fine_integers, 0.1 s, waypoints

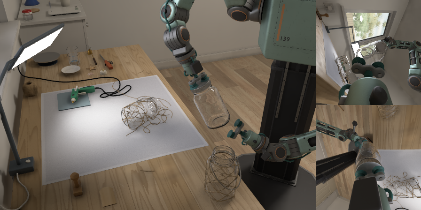R 427 -279 265, -10 44 -89, 79 -51 -34, 0. L 401 -154 105, 28 -80 53, -55 32 77, 40. Camera 1340 39 777, -75 -40 -52, -46 89 -2
42682,-27882,26539,-23857,-12175,-1576,0,40071,-15367,10483,10389,-470,6944,4000

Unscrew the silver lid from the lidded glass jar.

43297,-31380,23305,-25731,-13090,-874,0,40501,-18641,9733,12827,464,4776,4000
